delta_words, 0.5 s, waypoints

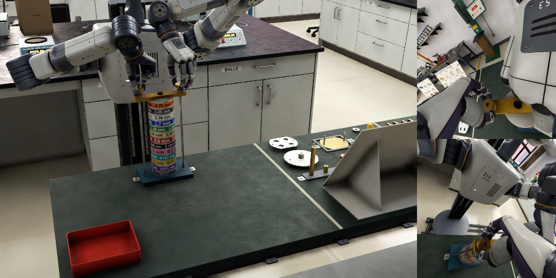R -219 485 1363, 1 100 0, 18 0 98, 26, tips 15 26 125, 24 67 126, 7 68 125, -10 40 66, -21 39 60. L -94 484 1408, 0 100 -1, -69 1 72, 27, tips 15 -25 125, 25 -66 126, 6 -68 125, -10 -40 66, -22 -39 60. Base. Camera 800, 0 43 90, 100 1 0

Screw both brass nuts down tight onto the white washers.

R right 1 cw 47 tipleft 1 close 17t501512497i499494499m499493498r500500495l500500497 L left 1 down 1 away 1 tipaway 1 cw 46 close 18t501486497i499506497m500509498r500500495l501500497 B500500500
